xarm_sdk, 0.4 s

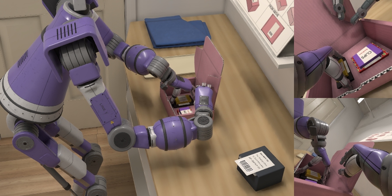R 518 -67 875, 23 79 -57, 16 55 82, 15, tips 15 32 125, 21 62 125, 4 62 126, -13 60 121. L 479 38 765, 2 7 -100, -100 -7 -3, 96, tips 15 11 123, 21 -105 124, 5 -108 125, -13 -106 122. Base. Camera 56 -1505 2023, 14 78 -61, 99 -17 0
right.set_servo_cartesian([517.7, -67.0, 874.6, 124.9, 0.0, 163.7])
right.set_gripper_position(136)
right.move_thumb(15.0, 31.5, 124.6)
right.move_index(21.5, 61.7, 125.3)
right.move_middle(4.0, 62.0, 125.6)
right.move_ring(-12.6, 60.4, 120.8)
left.set_servo_cartesian([478.7, 38.0, 764.9, -178.5, 3.8, -86.0])
left.set_gripper_position(850)
left.move_thumb(15.4, 11.2, 123.1)
left.move_index(21.2, -105.0, 124.5)
left.move_middle(5.0, -107.9, 125.4)
left.move_ring(-12.8, -106.3, 121.8)
base.move(0.0, 0.0, 0.0)

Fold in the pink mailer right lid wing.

right.set_servo_cartesian([488.0, -92.6, 879.1, 128.3, 0.0, 163.1])
right.set_gripper_position(132)
right.move_thumb(15.2, 31.9, 124.2)
right.move_index(21.5, 61.9, 125.3)
right.move_middle(4.0, 61.8, 125.2)
right.move_ring(-12.5, 64.4, 121.9)
left.set_servo_cartesian([477.7, 38.5, 756.8, -180.1, 3.8, -86.4])
left.move_thumb(15.6, 11.9, 122.5)
left.move_index(21.2, -105.1, 124.4)
left.move_middle(5.7, -110.8, 125.4)
left.move_ring(-12.7, -106.0, 121.8)
